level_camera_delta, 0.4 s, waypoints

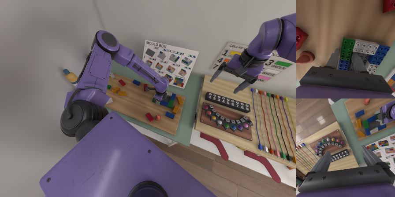R 344 348 283, 0 100 0, -79 0 62, 94. L 82 666 375, 0 100 0, 38 0 92, 41. Base. Head 38 59. Camera 703, 0 86 51, 100 0 0

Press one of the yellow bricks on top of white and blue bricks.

R500500500 L490475500500500500500 B500500500 E498500
